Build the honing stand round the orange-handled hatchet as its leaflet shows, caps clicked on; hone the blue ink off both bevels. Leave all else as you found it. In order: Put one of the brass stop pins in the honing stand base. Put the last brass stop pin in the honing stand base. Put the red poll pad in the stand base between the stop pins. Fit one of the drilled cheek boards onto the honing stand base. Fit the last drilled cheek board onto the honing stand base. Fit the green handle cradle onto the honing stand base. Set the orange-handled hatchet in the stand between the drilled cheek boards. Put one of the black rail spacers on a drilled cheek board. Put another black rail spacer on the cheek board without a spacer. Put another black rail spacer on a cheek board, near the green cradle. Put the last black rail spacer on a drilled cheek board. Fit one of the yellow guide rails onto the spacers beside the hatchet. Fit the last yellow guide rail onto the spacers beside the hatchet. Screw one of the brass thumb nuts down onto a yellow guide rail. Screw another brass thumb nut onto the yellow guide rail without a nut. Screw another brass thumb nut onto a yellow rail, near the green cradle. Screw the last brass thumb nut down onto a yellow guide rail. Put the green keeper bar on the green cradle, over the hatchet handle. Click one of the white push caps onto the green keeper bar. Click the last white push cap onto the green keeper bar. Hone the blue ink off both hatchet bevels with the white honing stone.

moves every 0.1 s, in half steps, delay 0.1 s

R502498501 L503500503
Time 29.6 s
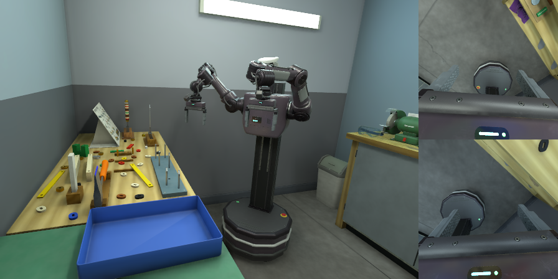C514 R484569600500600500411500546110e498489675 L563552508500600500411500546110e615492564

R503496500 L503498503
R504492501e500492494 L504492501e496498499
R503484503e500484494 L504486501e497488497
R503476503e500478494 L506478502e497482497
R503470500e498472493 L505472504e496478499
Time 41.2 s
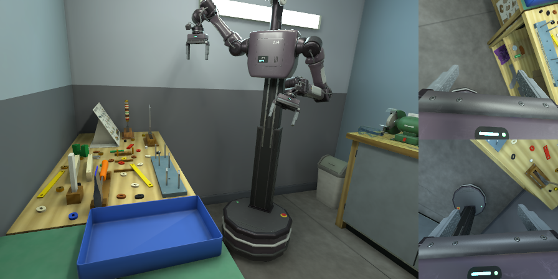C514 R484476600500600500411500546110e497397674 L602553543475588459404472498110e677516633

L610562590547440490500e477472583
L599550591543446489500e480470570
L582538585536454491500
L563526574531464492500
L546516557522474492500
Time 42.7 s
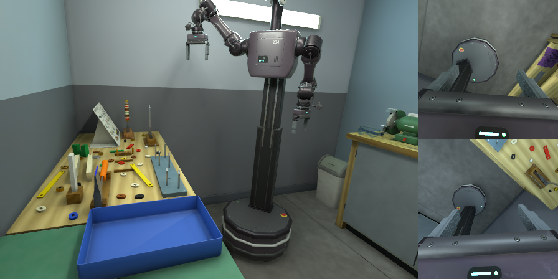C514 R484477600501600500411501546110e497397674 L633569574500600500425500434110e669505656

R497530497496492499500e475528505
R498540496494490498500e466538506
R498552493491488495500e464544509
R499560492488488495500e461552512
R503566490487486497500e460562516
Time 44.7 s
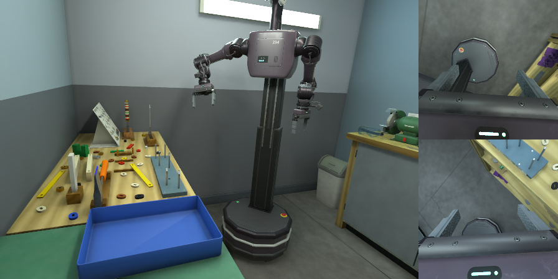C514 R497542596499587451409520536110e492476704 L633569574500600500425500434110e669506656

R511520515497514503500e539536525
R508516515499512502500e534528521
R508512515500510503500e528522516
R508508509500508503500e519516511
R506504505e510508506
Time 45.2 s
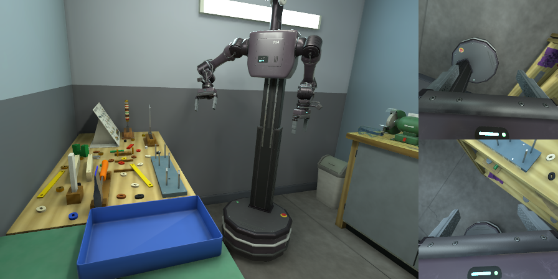C514 R499547599492586450413518545110e500484709 L633569574500600500425500434110e669506656

R503500503
hold
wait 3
R504498501
R506498502
hold
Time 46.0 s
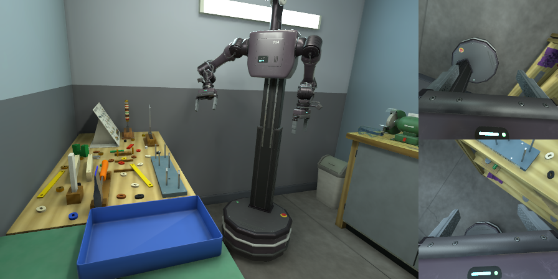C514 R499547600492586450413518545110e501484710 L633569574500600500425500434110e669506656

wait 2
R503498500
R503498500497502500500
R503502497497506500500
R503506497494512500500e526520506
R501508496493518502500
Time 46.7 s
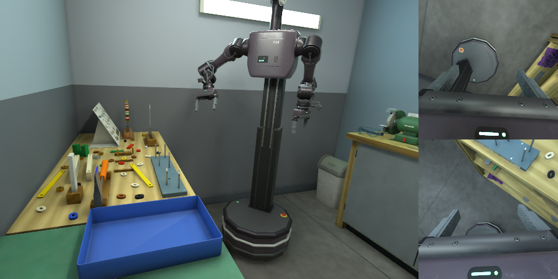C514 R499548599490586449414519548110e504486711 L633569574500600500425500434110e669506656

R501510498493524502500e548534514
R500514506493528502500e564538517
R500518513494534500500e575538519
R502522523498538499500e584536516
R506524534504542495500e592534512
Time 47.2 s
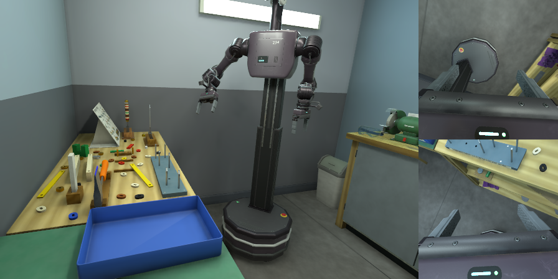C514 R498552600476583449430522568110e522496715 L633569574500600500425500434110e669506656

R511530546509546492500e597532509
R520534554513546488500e600526503
R532536561517546483500e601520499
R545534564518544479500e599514494
R555532565521542476500e594508491
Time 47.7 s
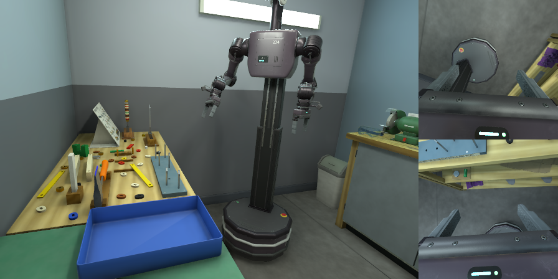C514 R504561615469591472468518593110e550503715 L633569574500600500425500434110e669506656

R563528561520538473500e585502486
R570522554519532471500e577498484
R568516544516528472500e567498483
R564512533512524473500e558496481
R555508525510518479500e544494485
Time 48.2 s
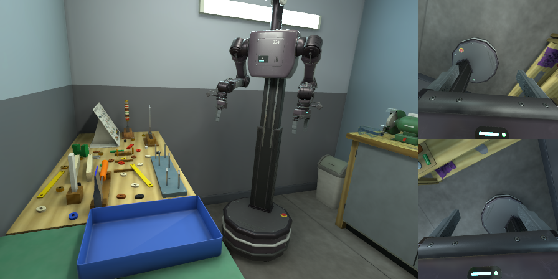C514 R522568629490599495502505600110e571502710 L633569574500600500425500434110e669506656

R540502518507512485500e529496490
R524500509503508490500e516500493
R510500503e507500495
R502500501501500498500e501500498
hold
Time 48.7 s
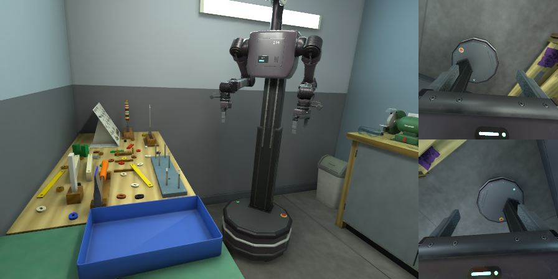C514 R530568632500600500511500599110e576502709 L633569574500600500425500434110e669506656

hold
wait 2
R498500499
R497500500
hold
R500500500
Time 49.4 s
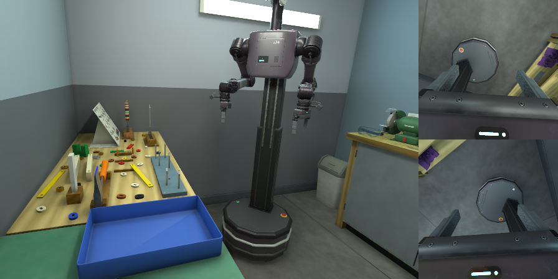C514 R529569632500600500511500599110e576502708 L633569574500600500425500434110e669506656

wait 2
E500506
E499526
E499555
E498579
E498584
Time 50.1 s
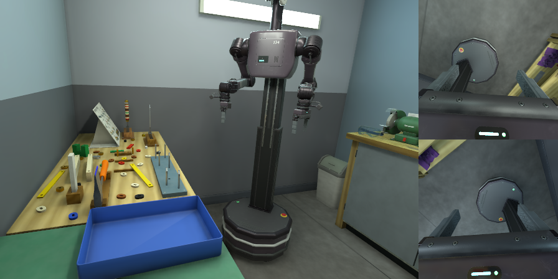C514 R529569632500600500511500599110e576502708 L633569574500600500425500434110e669506656

E499566
hold
hold
hold
hold
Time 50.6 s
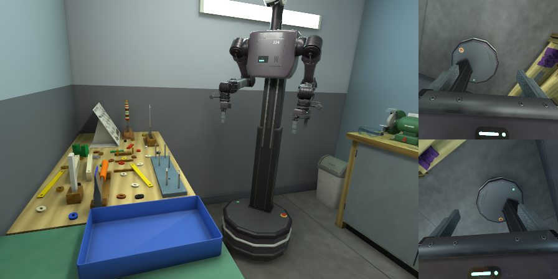C514 R529569632500600500511500599110e576502708 L633569574500600500425500434110e669506656

hold
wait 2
R484518484500490500500
R467540468500478500460
R455554455500470500460
R447560448500466500460
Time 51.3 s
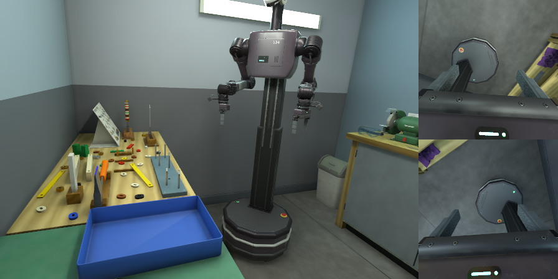C514 R523576626500600500496500600110e574510699 L634569574500600500425500434110e669506656

R444560448500464500500
R443558450499464502500
R437550453499464502460
R434542458499464502460
R428532458500464500460
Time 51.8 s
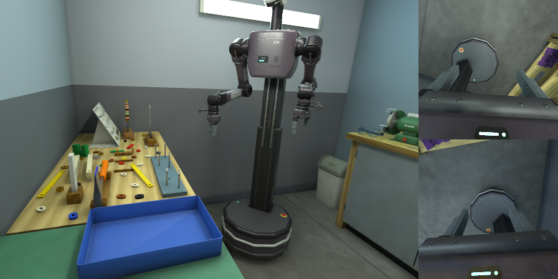C514 R508590614500600500465500594061e564522680 L633569574500600500425500434110e669506656

R421522460500466500500
R423512467499470502500
R430506475499472502500
R427500478499472502500
R423498480500470500500
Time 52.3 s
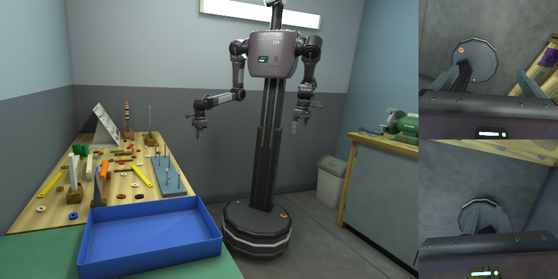C514 R487595604500600500439500579029e549526665 L633569573500600500425500434110e669506656

R415496484500466500500
R408498489500464500500
R402498496499464502500
R401496504499466502500
R403496510499466502500
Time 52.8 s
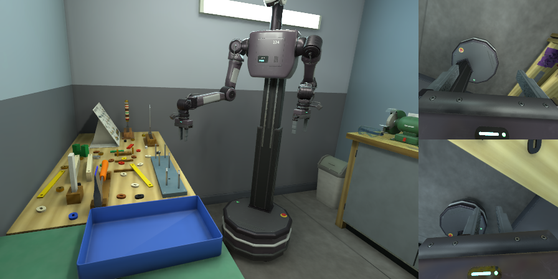C514 R462595601500600500416500555029e528523654 L633569573500600500425500434110e669506656

R408496514500466500500
R424496513500472500500
R447498508499480502500
R475498505
hold
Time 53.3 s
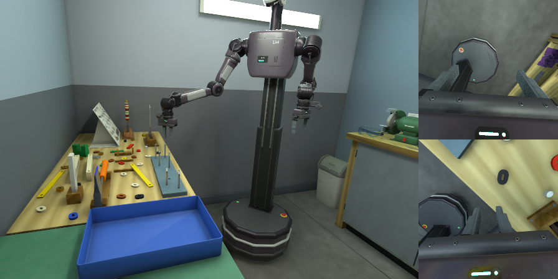C514 R441595603500600500405501532029e512516650 L633569574500600500425500434110e669505656

hold
hold
hold
hold
hold
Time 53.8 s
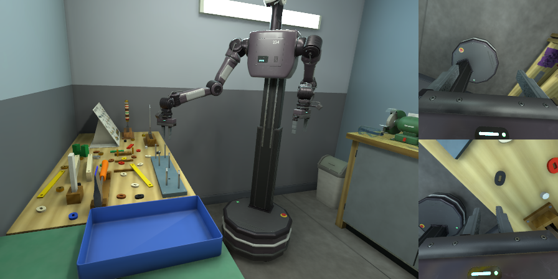C514 R441595603500600500405500532029e512516650 L633569574500600500425500434110e669505656

R504496501
R504496501500498500500
hold
hold
hold
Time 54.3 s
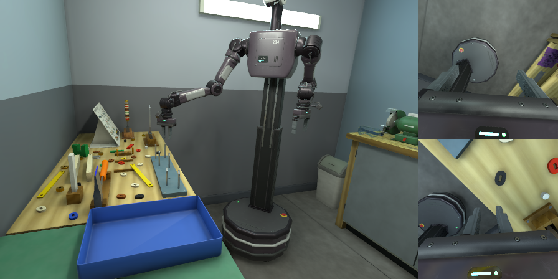C514 R441595603500600500405500531029e512516651 L633569574500600500425500434110e669505656

B501501499
B505502496
B511505492
B518507488
B524510483
B530512479
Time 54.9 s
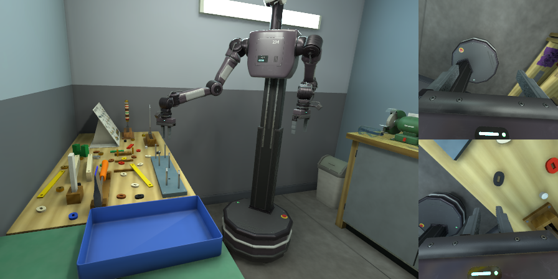C514 R439595602500600499406500534029e511516646 L631569567500600500423500436110e668506646

B534514476
B539515473
B543517469
B547519466
B550520464
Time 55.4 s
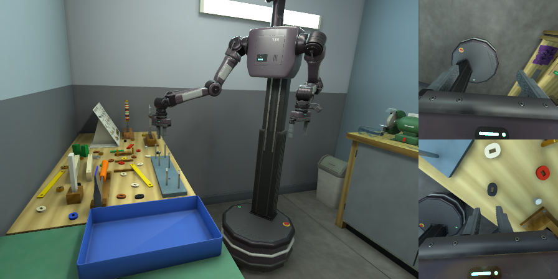C514 R432595597500600500410500544029e508516633 L619569542500600500417500445110e664506615

B553521462
B556522460
B558522459
B559522458
B559523458
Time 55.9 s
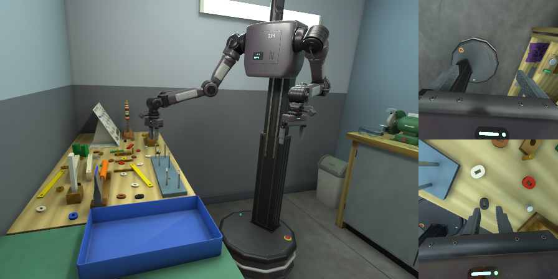C514 R421595591500600500418500557029e502516615 L597569509500600500409500458110e653506573

B559523458
B558522459
B556522460
B554522461
B552521462
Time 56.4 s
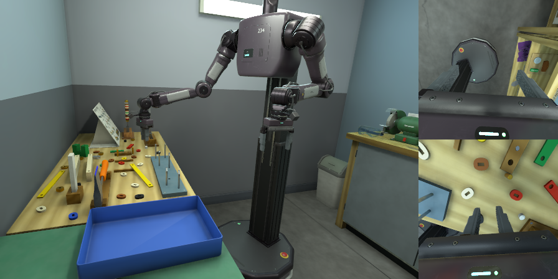C514 R408595587500600500429500570029e493516598 L567569475500600500403500474110e636505533

B550519464
B546518467
B541516471
B537515474
B532513477
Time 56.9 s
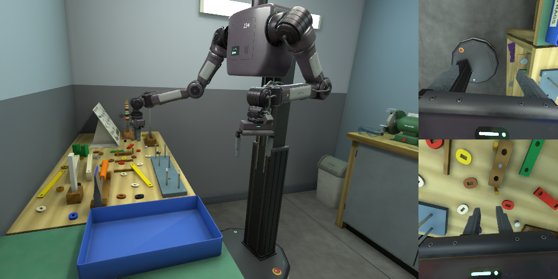C514 R398595586500600500438500578029e484516586 L542569455500600500401500486110e618505505

B527511480
B521509485
B515507489
B509504493
hold
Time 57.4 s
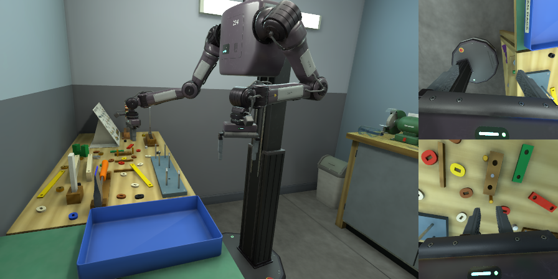C514 R394595585500600500442500582029e480516581 L531569447500600500400500492110e609505493

hold
hold
hold
hold
hold
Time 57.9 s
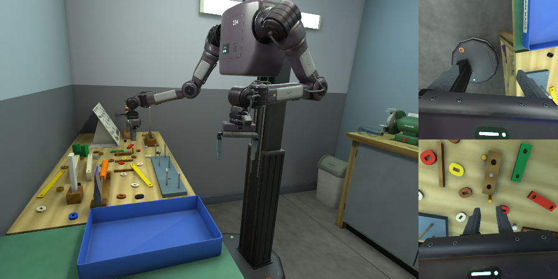C514 R394595586500600500442500582029e479516581 L531569448500600500400500492110e608505493

hold
hold
hold
R502524502
R500550506
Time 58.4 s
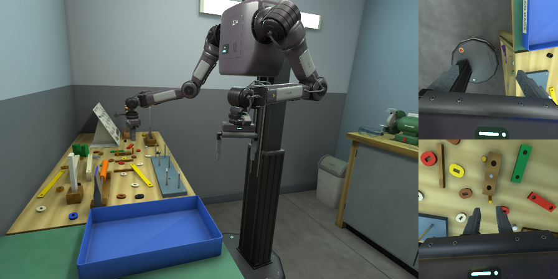C514 R394596586500600500442500582029e478516582 L531569447500600500400500492110e608505493

R500548506
R500536504
R502532500
R502528498
R504514500502502502500
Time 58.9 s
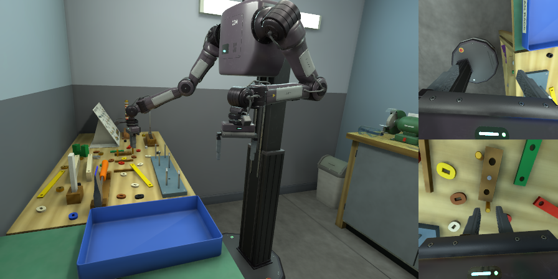C514 R393608587500600500442501582029e472512582 L530569447500600500400500492110e608505493

hold
R504498498500500500500
R502498498500500500471
hold
hold
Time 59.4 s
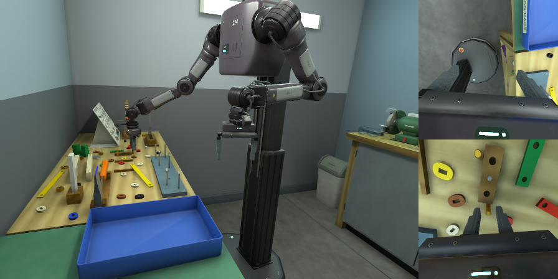C514 R393610587500600500443500582029e472512582 L531569447500600500400500492110e608505493

hold
hold
hold
hold
hold
hold
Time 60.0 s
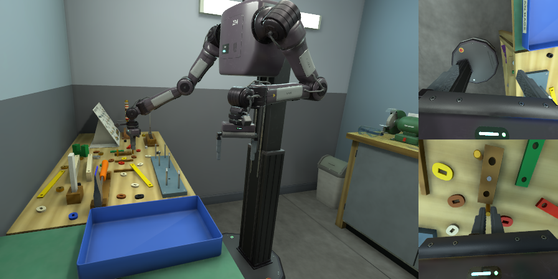C514 R393609587500600500443500582009e472512582 L531569447500600500400500492110e608505493

hold
R502496498
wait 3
R504472498
R504450496
R507452488500504500500
R511468475500508500500
R517482449500518500500
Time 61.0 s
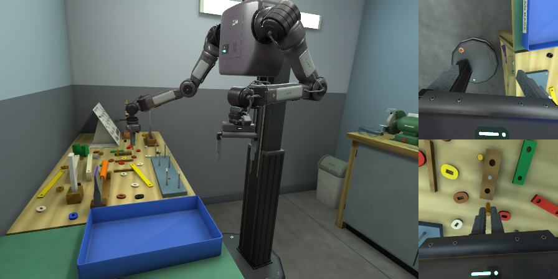C514 R394601584499600500445499584009e479516581 L531569447500600500400500492110e608505493

R522492425500528500500
R529496411500532500500
R533496406500534500500
R539496406500536500500
R545496410500536500500
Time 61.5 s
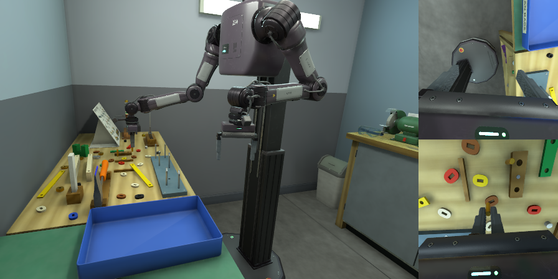C514 R401599563500600501470499595009e489522571 L531569447500600500400500492110e608505492

R549496417500534500500
R554498421500534500500
R558500423500536500500
R564500425500536500500
R566498429498534500500
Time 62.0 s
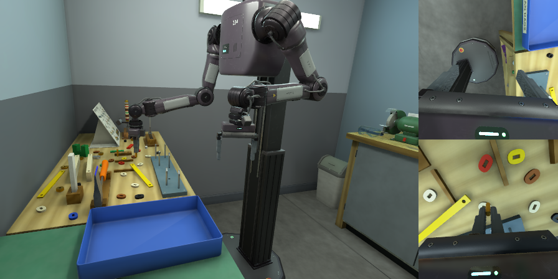C514 R415599540500600501504499600009e502525565 L531569447500600500400500492110e609505492

R568498434498534500500
R573498438500534500500
R577500442500534500500
R583500448500534500500
R589500453500536500500
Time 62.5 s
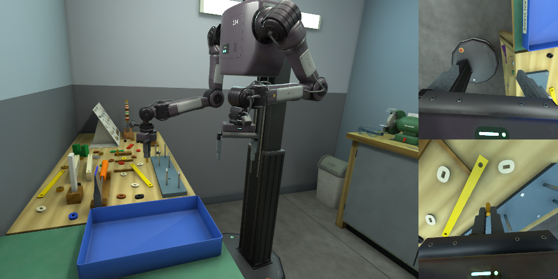C514 R438599522500600500540500592009e514526565 L531569447500600500400500492110e608505492

R590500457500536500500
R584500461500532500500
R568500470500526500500
R549500479500518500500
R527500491500510500500
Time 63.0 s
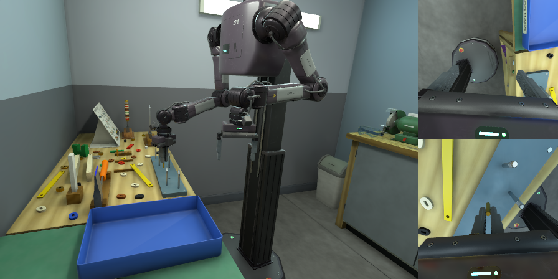C514 R457599512500600501562500578009e523526569 L531569447500600500400500492110e608506492

R508498498
hold
hold
hold
hold
R500500504
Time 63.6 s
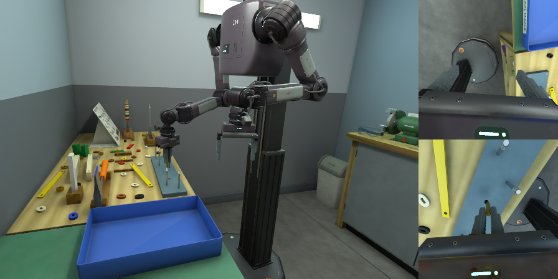C514 R459599511500600501564500576009e523526569 L531569447500600500400500492110e608506492

hold
R500500502
hold
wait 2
R502502500
R502506498
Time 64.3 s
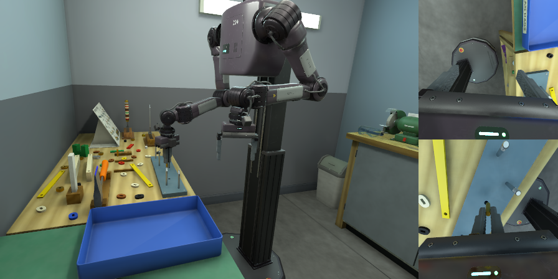C514 R459600511500600501564500577009e523526569 L531569447500600500400500492110e608506492

R502508498
R502510498
R502510496498500498500
R502508496
R502508498500500500500
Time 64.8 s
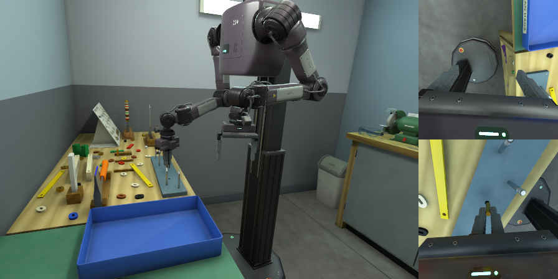C514 R459602510501600500564500577009e523525566 L531569447500600500400500492110e608506492

R502510498
R502510498
R502510500
R502510502
R502510502
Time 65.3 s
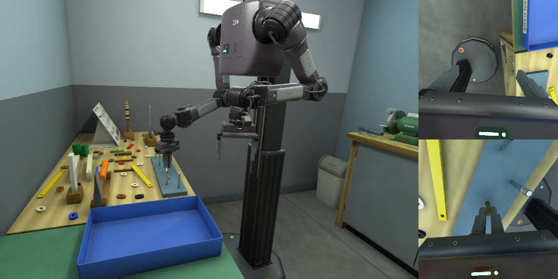C514 R459605510500600500564500577009e523525565 L531569447500600500400500492110e608506492

R502510502
R502510502
R502510502
R502510500
R502510500
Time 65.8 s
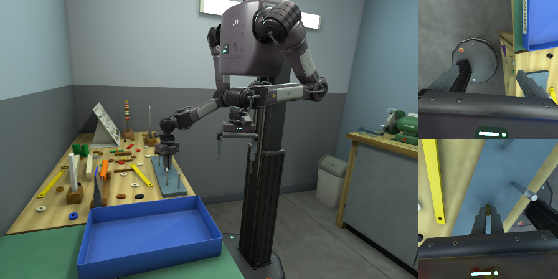C514 R459609510500600500564500577009e524525563 L531569447500600500400500492110e608506492

R502510502
hold
hold
hold
R500500502
hold
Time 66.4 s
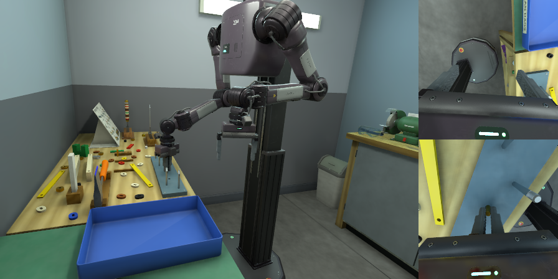C514 R459609510500600500564500577009e523525563 L531569447500600500400500492110e608506492

hold
hold
hold
R502498502
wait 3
R500500500500500500515
hold
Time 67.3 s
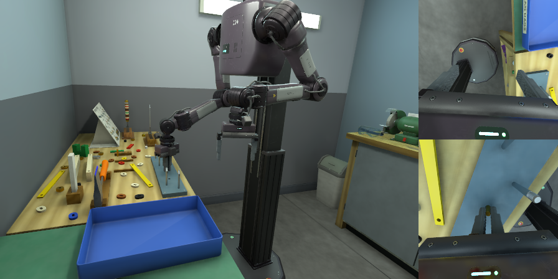C514 R459609510500600500564499577009e523525563 L531569447500600500400500492110e608506492

hold
hold
R502498502
hold
R502490502
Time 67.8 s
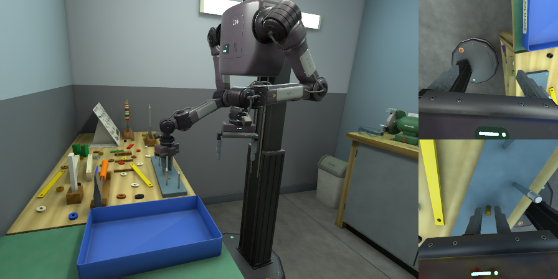C514 R459609510501600500564499577024e523525563 L531569447500600500400500492110e608506492

R500470504
R493456510500502500500
R477456521500506500500
R458458534500512500504
R439454545500516500500
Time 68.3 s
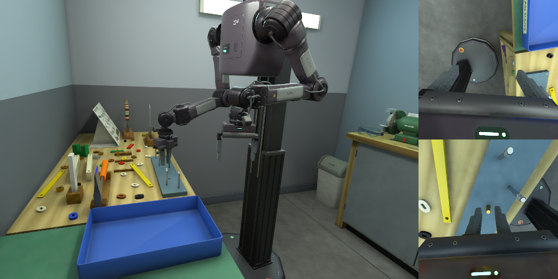C514 R453599514500600500568500573024e522526567 L531569447500600500400500492110e608506492

R429452554500520500500
R427450558500520500500
R429448558500520500500
R427448558500520500500
R427450558500520500500
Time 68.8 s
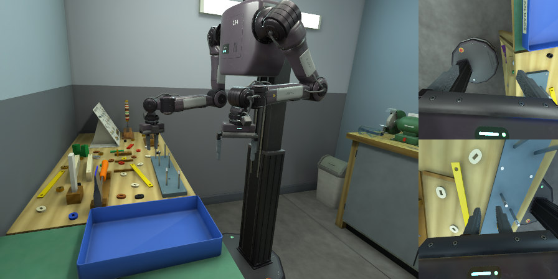C514 R433586529501600500581500559028e512526568 L531569447500600500400500492110e608506492

R427450556500522500500
R427450556500522500500
R427448556502520500500
R427448558502520502500
R427448558500520502500
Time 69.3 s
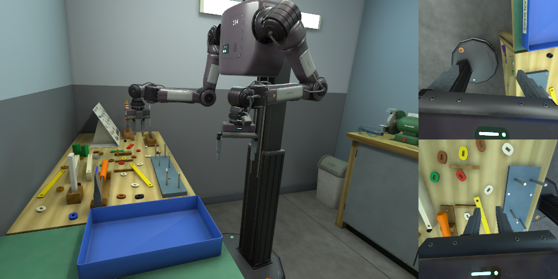C514 R412572545500600500591500542028e497524569 L531569447500600500400500492110e608505492

R429450556500520500500
R427448556500520500500
R427448556500520500500
R427448556500520502500
R429448556502520502500
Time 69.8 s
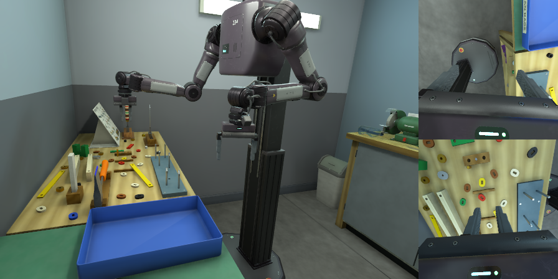C514 R391558561501600499597500523028e478517570 L531569447500600500400500492110e608505493

R431448556502520500500
R437452551500518500500
R450462539500514502500
R469474526500510502500
R487486511
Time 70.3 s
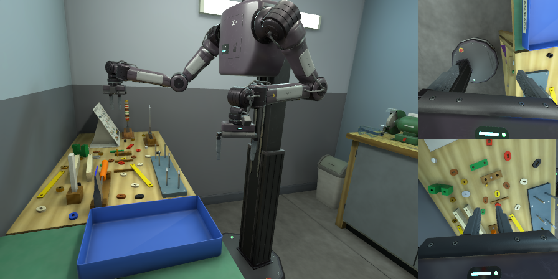C514 R375547573501600499600499508028e463506571 L530569447500600500400500492110e609505493

hold
hold
hold
hold
hold
R504498496
